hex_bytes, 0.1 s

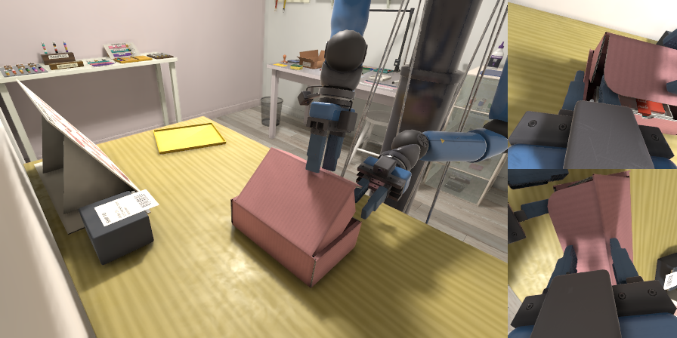R 145 292 510, -14 94 -31, -72 -31 -63, 51. L 215 352 450, -69 29 -66, -70 -3 72, 26. Base. Camera 467, 1 51 86, 100 -2 0

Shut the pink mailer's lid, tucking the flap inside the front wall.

80080080080080080073A7F97E87A87E2731830BA6800800800
